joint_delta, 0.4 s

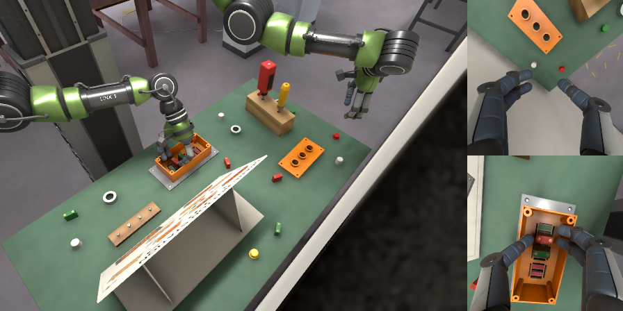R joints -67 -4 91 -36 -77 -129, 281 60 905, -3 -28 -96, -96 -26 10, 36, tips 0 -27 145, 12 27 147, -12 26 146. L joints 19 38 59 -40 -107 -80, 610 480 1068, 0 0 -100, -62 78 0, 40, tips 0 29 145, 12 -28 146, -12 -28 146. Torso joints 816. Base. Camera 736 -222 1604, -37 48 -79, 74 67 6

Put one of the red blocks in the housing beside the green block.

R511475579495416520548t500470500i500502500m500530500 L500499503499498499501t500500500i500500500m500500500 B500500500
